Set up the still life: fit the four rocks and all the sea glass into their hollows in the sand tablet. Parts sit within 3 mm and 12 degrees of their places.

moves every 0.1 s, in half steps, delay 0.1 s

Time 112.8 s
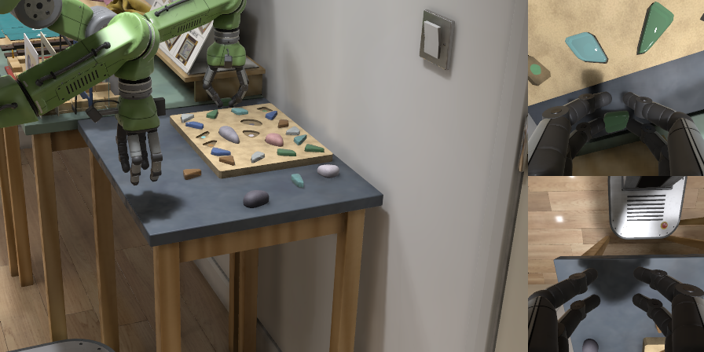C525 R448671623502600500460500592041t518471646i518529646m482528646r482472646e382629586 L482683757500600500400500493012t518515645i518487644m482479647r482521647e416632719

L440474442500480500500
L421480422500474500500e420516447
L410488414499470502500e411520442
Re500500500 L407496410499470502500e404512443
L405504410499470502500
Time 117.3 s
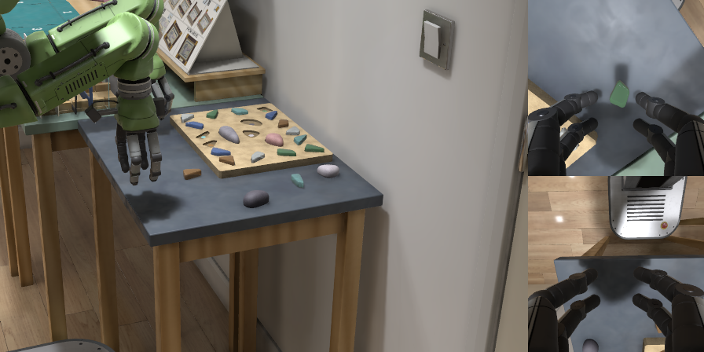C525 R448671622502600501460500592041t518471646i518529646m482528646r482472646e381629586 L438680720500600500411500546044t518530646i518470646m482470646r482530647e369639693

L500500504500536500500
L499500502500518500500
L500500500
hold
hold
L503516499t500495500i500505500m500505500r500494500
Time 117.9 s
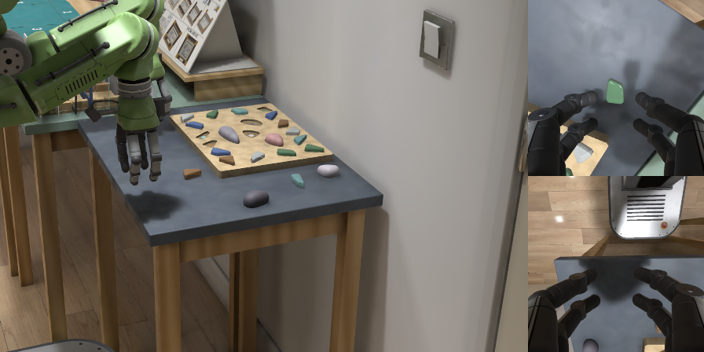C525 R448671622502600501460500592041t518471646i518529646m482528646r482472646e381629586 L438680721500600500425500566044t518530646i518470646m482470646r482530647e370639693

L503530499t500490500i500511500m500511500r500489500
L503524499t500489500i500512500m500511500r500488500
L501512498t500489500i500511500m500512500r500489500
L501504498t500498500i500504499m500504499r500495499
Lt500496498i500508497m500508497r500492497
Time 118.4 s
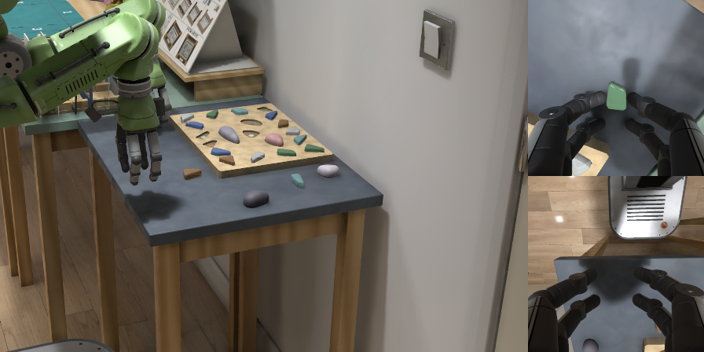C525 R448671622502600501460500592041t518471646i518529646m482528646r482472646e381629586 L439685721500600500424500566021t518518646i518482647m482481646r482518647e369641693

hold
Lt500494498i500508498m500506499r500494498
Lm500503500
hold
hold
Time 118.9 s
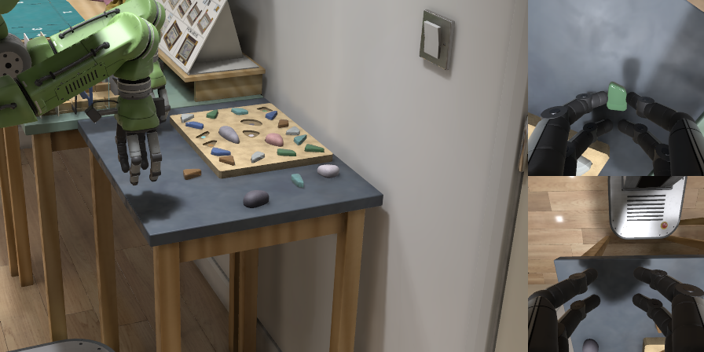C525 R448671622502600501460500592041t518471646i518529646m482528646r482472646e381629586 L439685721500600500424500565019t518518646i518483646m482490644r482509644e369641693

hold
L500492500
L504482502500498500500
L519470510500486500500
L539464520500472500500
L567468535500454500500
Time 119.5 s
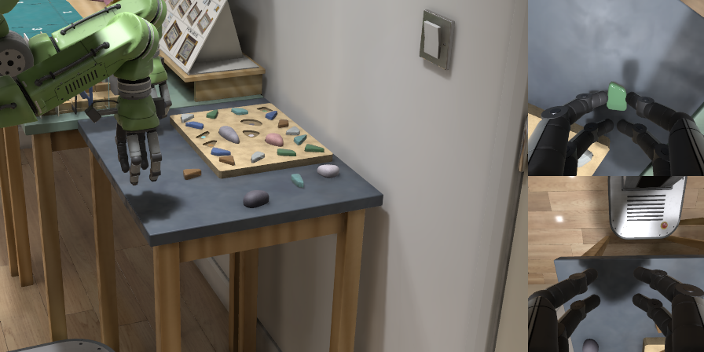C525 R447671622502600501460500592041t518471646i518529646m482528646r482472646e381629586 L440682722500600500422500562019t518518646i518483646m482490644r482509644e372639694

L593478547500440500500
L605488550500432500500
Re500498500 L608494552501430498500e603484545
L609498550503430499500e601482544
L607498550503430499500e601472544
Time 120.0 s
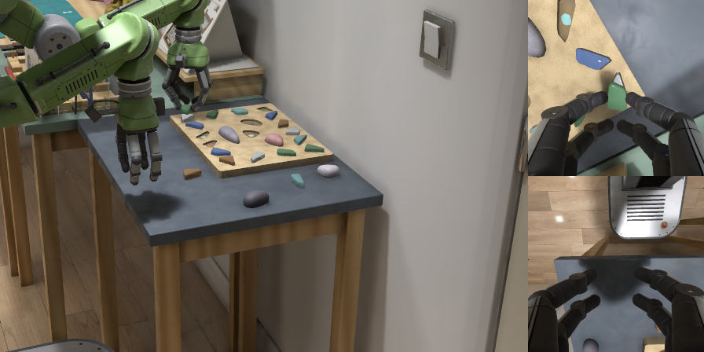C525 R448671622502600501460500592041t518471646i518529646m482528646r482472646e381628586 L465677733499600499401499512019t518518646i518483646m482490644r482509644e397633705

L606500547501430498500e598466542
Re502500501 L606500544502430496500e594464540
L599502540502434496500
L586506534502440496500
L561506525502456496500
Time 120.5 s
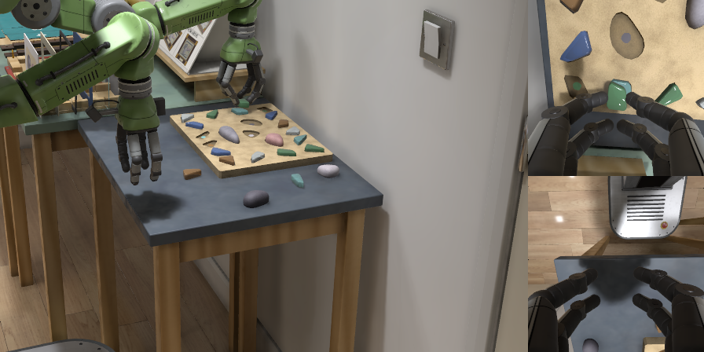C525 R448671623502600500460500592041t518471646i518529646m482528646r482472646e381628586 L494677746498600499414498449019t518518646i518483647m482490644r482509644e424623716

L536504514502474496500
L515502506502488496500
hold
hold
hold
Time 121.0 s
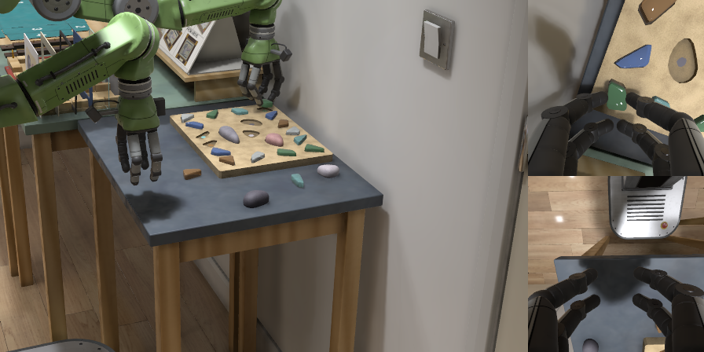C525 R448671622502600501460500592041t518471646i518529646m482528646r482472646e381628586 L503679749500600499428499430019t518518646i518483647m482490644r482509644e432617720

Rt500497500i500503500m500503500r500496500 L498510499500498500500t500496499i500506498
Rt500492500i500508500m500508500r500491500 L497520501t500499500i500502499
Rr500492500 L497514501t500501500i500499500m500499500r500501500
L498504499t500501500i500499500m500498500r500502500
L498500499t500502499i500498500m500497500r500503500
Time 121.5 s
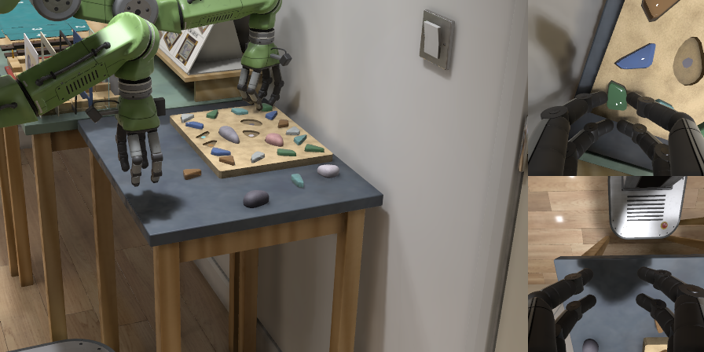C525 R448671623502600501460500592053t518465646i518535646m482534646r482465646e381628586 L503682750500600499429499430021t518519646i518483646m482490644r482509644e432618720

L498498499t500502499i500497500m500497500r500503500
L498490499t500503500i500495500m500496500r500504500
L496478498500502500500t500501500i500495500m500495501r500505501
L480464492500512500500t500501501i500497500m500493502r500508502
L456456484500526500500m500493502r500508502
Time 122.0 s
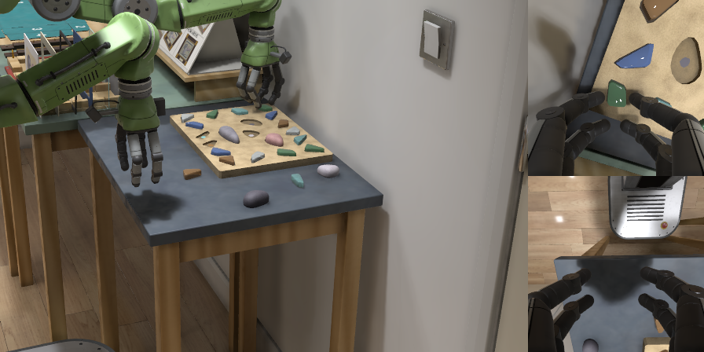C525 R448671623502600501460500592057t518464646i518536646m482536646r482463646e381628586 L503680749500600500429500430028t518522646i518478646m482485644r482514644e432618720

L426462473500546500500
L403472461499560502500m500497501r500504501
L388484455501566503500e409540459
R502500501 L386494451501568503500e402540458
R515502510499496502500 L386500451501568503500m500499500e399534456
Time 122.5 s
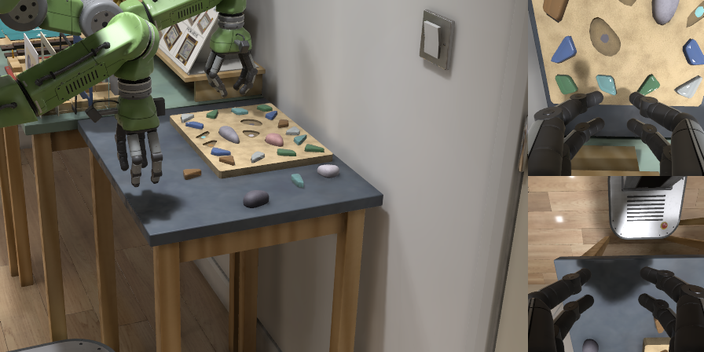C525 R448671622502600501460500592057t518464646i518536646m482536646r482463646e381629586 L483671741501600501406501467030t518523647i518477646m482478647r482522646e413625712

R532504521497492505500e548516525 L388502450501568503500e397524455
R559510533495484509500e578516545 L387504448501568503500e443512475
R586512543494476511500 L387504448498568504500
R600512537493474512500 L386504447500568500500
R607514524492474511500 L385502444501568503500
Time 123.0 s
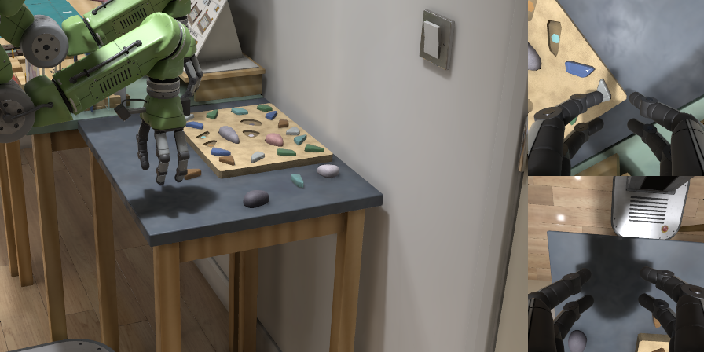C525 R460673629495600497449500586057t518464646i518536646m482536646r482463646e398631596 L452671728501600502405501530030t518523647i518477646m482477647r482523646e384634699

R610512506493476510500 L384502441501568503500
R609512490495480506500e594474545 L384502441499568502500e434502475
R600512478496486503500 L393502446499564502500e387490461
R586512470497492501500 L405504453500558500500
R562508472 L429502463499542502500
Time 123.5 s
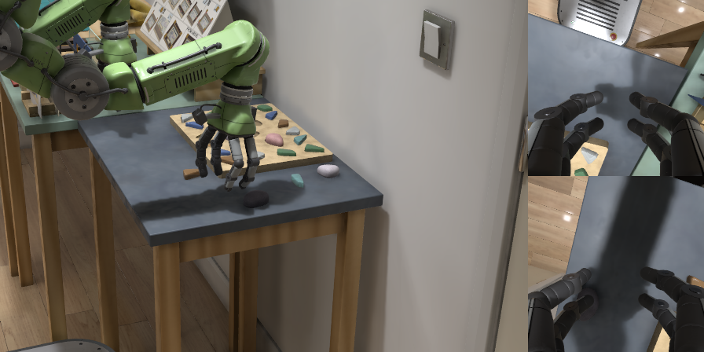C525 R489677630486598489433499575057t518464646i518536646m482536646r482463646e426626609 L422671713503600502441500580030t518523647i518477646m482477647r482523646e353636687

R538506479 L456502477499526502500
R517504489 L479502489499512502500
hold
R500500500
L499500502500500500500
